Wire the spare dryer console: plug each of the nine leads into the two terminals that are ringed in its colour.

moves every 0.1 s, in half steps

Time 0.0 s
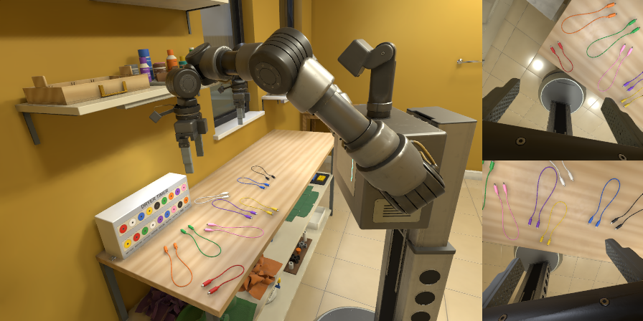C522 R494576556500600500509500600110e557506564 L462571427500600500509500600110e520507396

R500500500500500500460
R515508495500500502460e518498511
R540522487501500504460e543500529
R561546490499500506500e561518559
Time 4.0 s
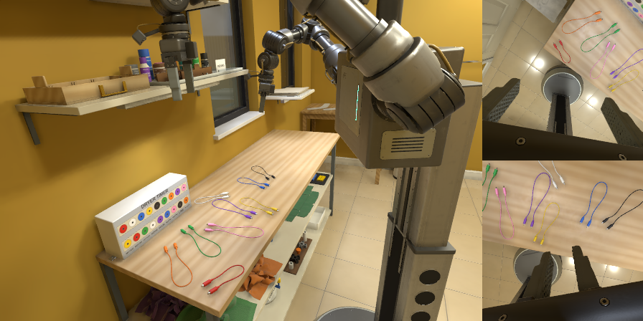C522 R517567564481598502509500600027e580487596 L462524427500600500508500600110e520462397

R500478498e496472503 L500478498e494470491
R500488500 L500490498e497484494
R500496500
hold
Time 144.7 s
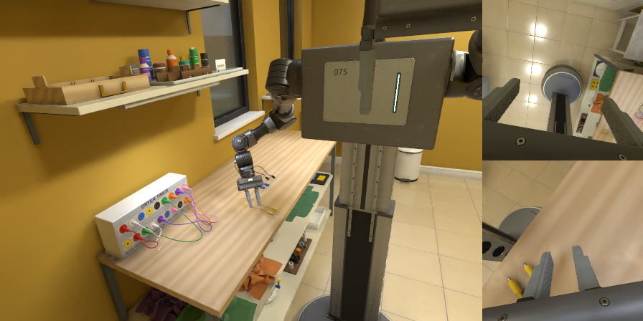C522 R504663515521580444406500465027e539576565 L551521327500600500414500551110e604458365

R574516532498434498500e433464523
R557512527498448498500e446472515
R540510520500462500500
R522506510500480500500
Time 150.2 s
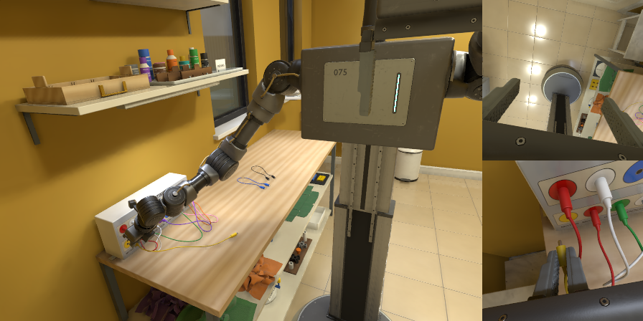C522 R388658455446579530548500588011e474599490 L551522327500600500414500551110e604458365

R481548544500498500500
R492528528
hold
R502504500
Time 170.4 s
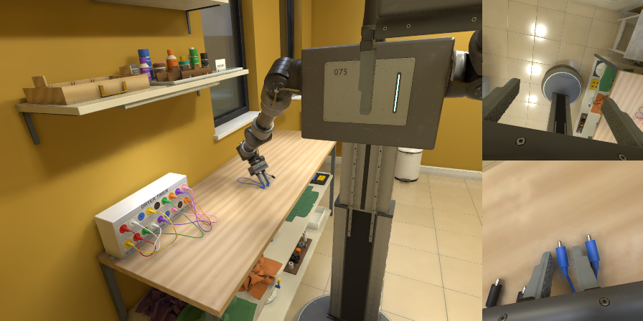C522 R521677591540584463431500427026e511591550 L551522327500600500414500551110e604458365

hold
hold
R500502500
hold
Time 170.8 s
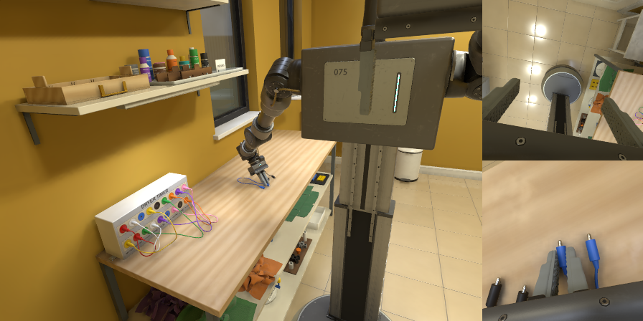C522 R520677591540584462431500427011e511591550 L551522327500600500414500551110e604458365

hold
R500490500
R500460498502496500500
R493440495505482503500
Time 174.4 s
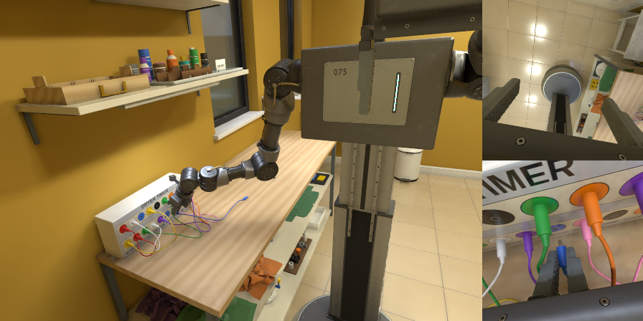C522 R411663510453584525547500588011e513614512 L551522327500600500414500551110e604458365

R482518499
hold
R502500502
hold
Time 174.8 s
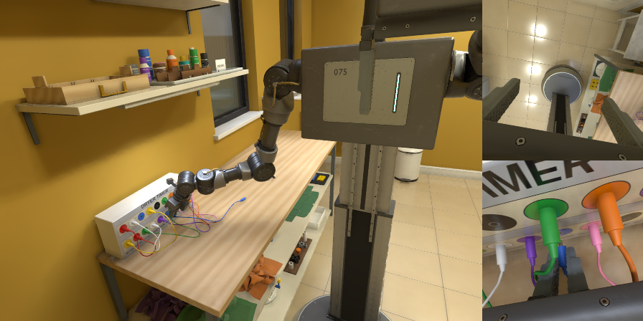C522 R409665510452584525547500588011e511614511 L551522327500600500414500551110e604458365

hold
hold
hold
R500500502
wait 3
R496502503500500498500
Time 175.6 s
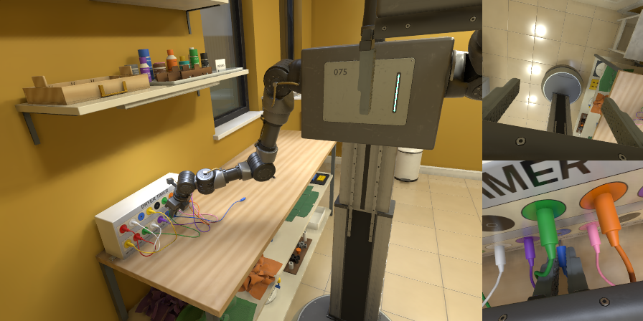C522 R409665510453584525547500588011e511614511 L551522327500600500414500551110e604458365

R495502505
R491500506500500498500
R489500506
R489500506
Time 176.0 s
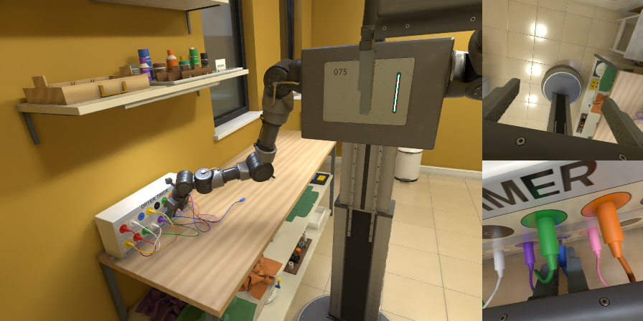C522 R407666512454585525547500588011e509613510 L551522327500600500414500551110e604458365

R491500506
R488498504
R487498506
R485498507
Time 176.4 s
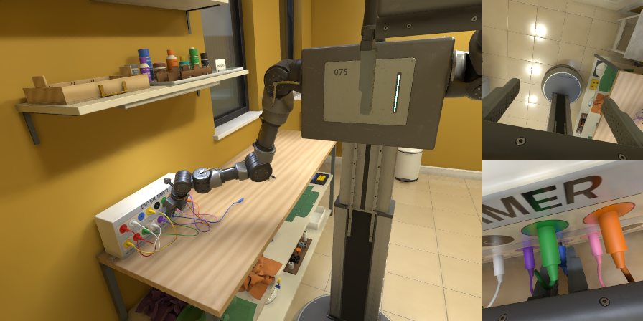C522 R406666512454585525548500588012e507613510 L551522327500600500414500551110e604458365

R483498509
R479498510
R477498510
hold
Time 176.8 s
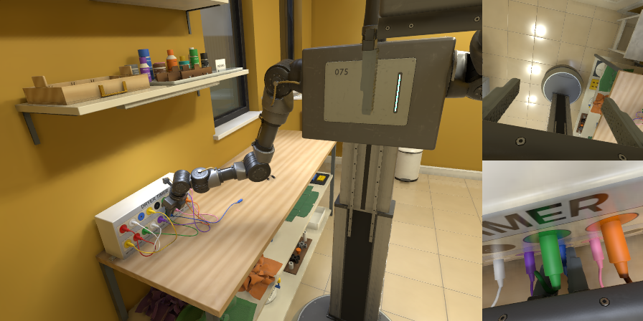C522 R405666513455586525548499588011e506613509 L552522327500600500414500551110e604458365

R485498509 L494500503
R489498506
R494498503
R500498500
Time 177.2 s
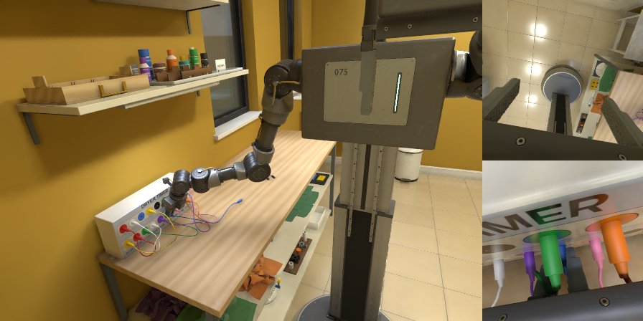C522 R405666513455586525548499588011e506613509 L551522327500600500414500551110e604458365

R504498499
R506498497
hold
hold
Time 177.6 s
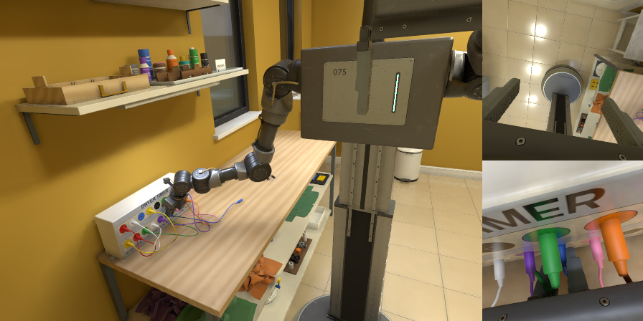C522 R405666513453585525548500588011e507613510 L550522328500600500414500551110e604458365

R502498500500500500500
hold
hold
hold
R500500500
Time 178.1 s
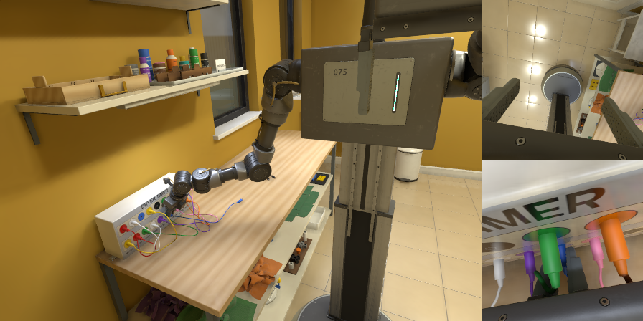C522 R405666513453585525548500588011e507613510 L551522327500600500414500551110e604458365

hold
hold
hold
R500500500500500500515
hold
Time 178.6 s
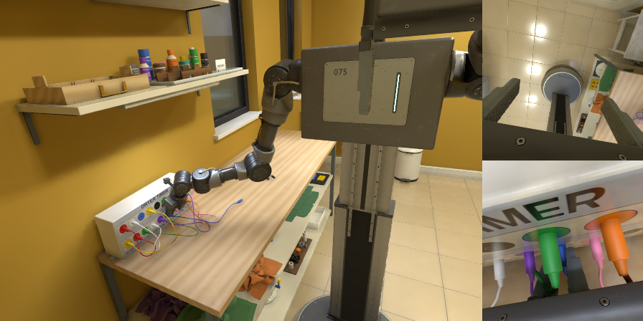C522 R405666513453585525548500588011e507613510 L551522327500600500414500551110e604458365

hold
hold
R504494497
R517472491
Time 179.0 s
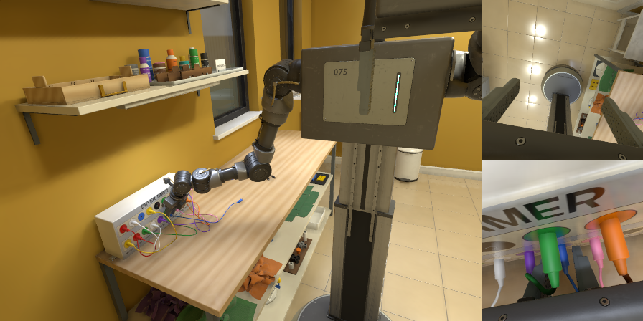C522 R405665513453585525548500588026e507613510 L551522327500600500414500551110e604458365

R534446484
R553418479
R565398477 L504498499
R569392476
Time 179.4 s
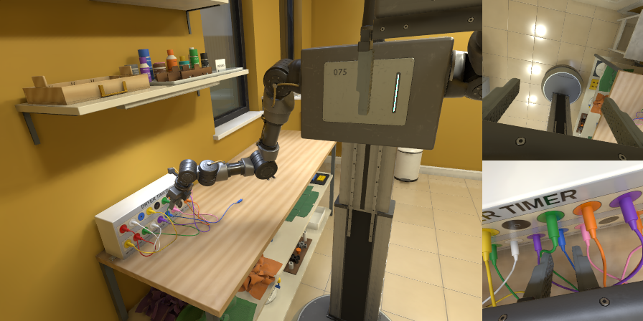C522 R415650509453585525547500588026e514613516 L551522327500600500414500551110e604458365

R572402482498506498500
R585440510495524493500e521474565
R598482542492546489500e531472566
R600524566490560488500e545482549
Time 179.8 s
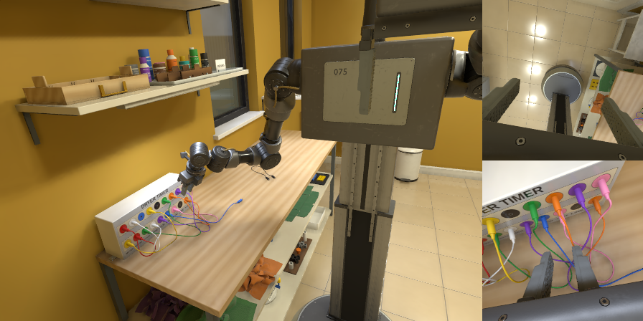C522 R432636510460587530561501579026e519607530 L551521327500600500414500551110e604458365

R598548579490568488500e557494525
R595560583488570488500e565504503
R593560582486570490500
R591560580485570492500
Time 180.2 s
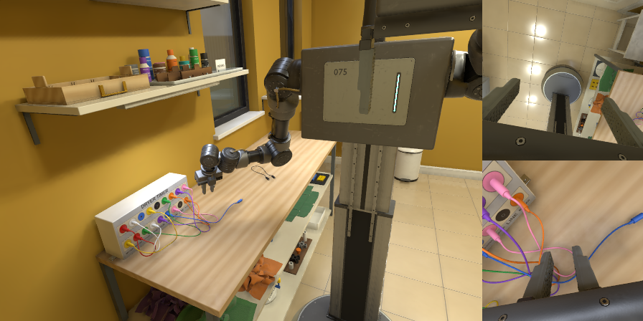C522 R452648527484592535591501541026e533608531 L551521327500600500414500551110e604458365

R590560578485570494500
R588558576486572498500
R581554572488574500500
R571546559490576500500
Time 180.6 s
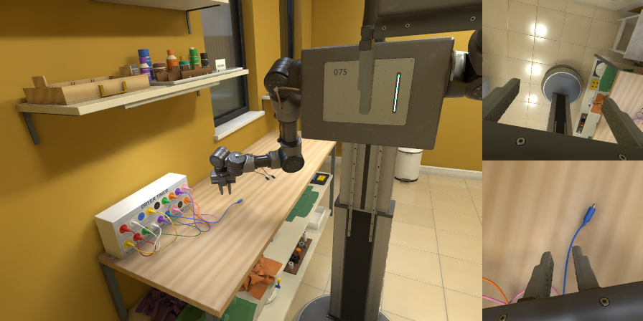C522 R470659542502596528600501490026e544612521 L551521327500600500414500551110e604458365

R559540547490576502500
R543530537492570503500
R533522527496562503500
R524514520498548500500
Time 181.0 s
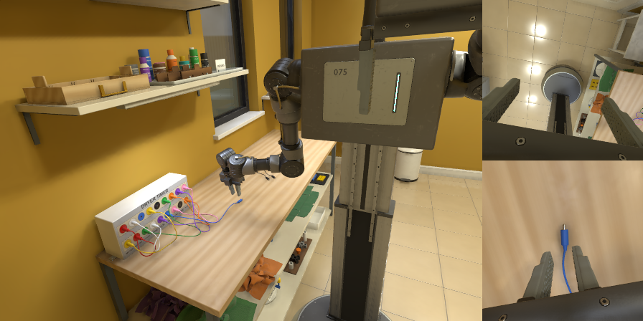C522 R481666550512598518582500443026e543614516 L551521327500600500414500551110e604458365

R517510515498534500500
R508506509498518502500
R502502502500506500500
hold
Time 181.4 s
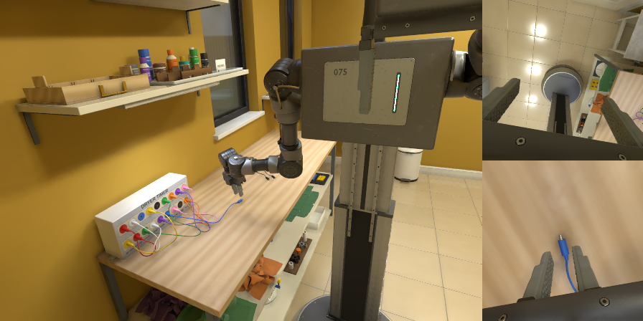C522 R483668552514598514572500430026e542614515 L551521327500600500414500551110e604458365

hold
hold
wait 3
R500498500
hold
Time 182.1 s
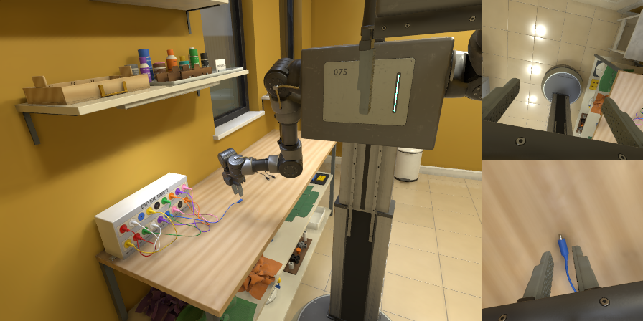C522 R483667552515598515572500430026e542614516 L551521327500600500414500551110e604458365

hold
R500502500
R500516500
R500530500500498502500
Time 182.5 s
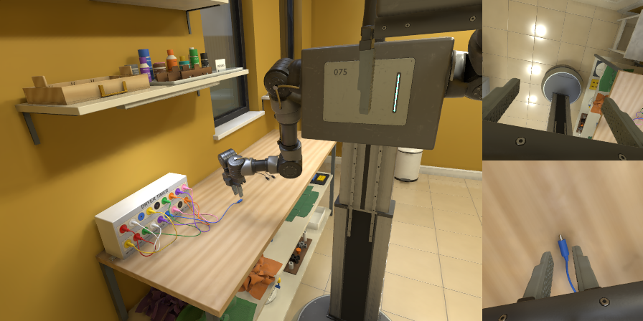C522 R483670552514598515572500431026e542614515 L551521327500600500414500551110e604458365

R502542500500496502500
R502544500502496500500
R502536500
R500524502500498500500
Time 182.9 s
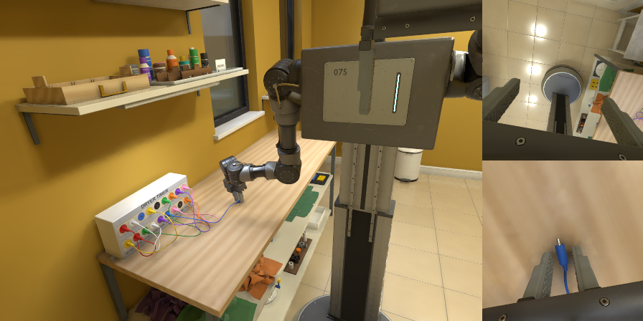C522 R483678552514598515573500432026e539617508 L551521327500600500414500551110e604458365

R500512502
R500504500
hold
hold
R500502500500500500473
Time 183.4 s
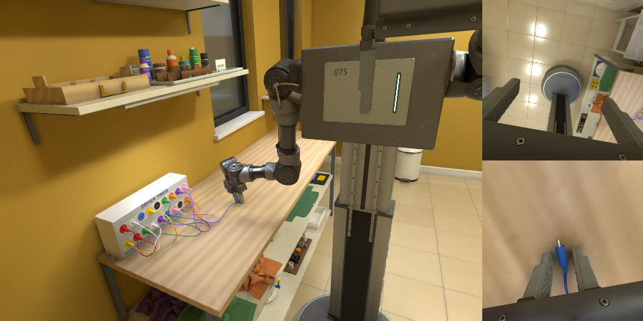C522 R483678552514598515574500433027e538617506 L551521327500600500414500551110e604458365

hold
hold
hold
R498498500
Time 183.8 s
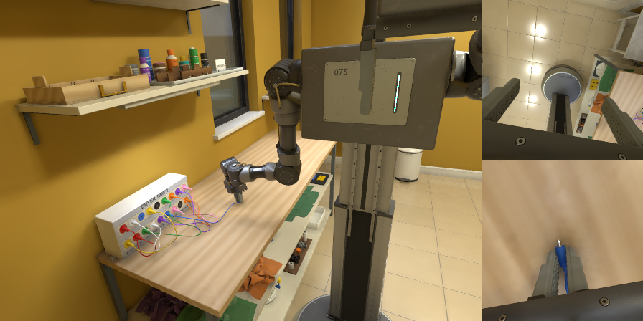C522 R483678552514598515574500433012e538617506 L551521327500600500414500551110e604458365

R493470497500498500500
R486440490500492500500
R464428466500470500500
R437434440498446500500
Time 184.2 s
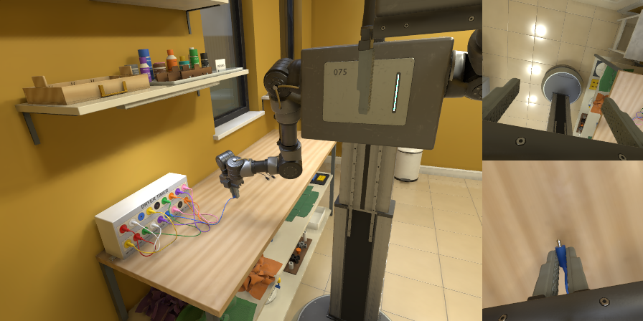C522 R478667548511598518583500444011e541615514 L551521328500600500414500551110e604458365

R418448425498430500500
R409460418498424500500
R406466412498422500500
R406468414500422500500
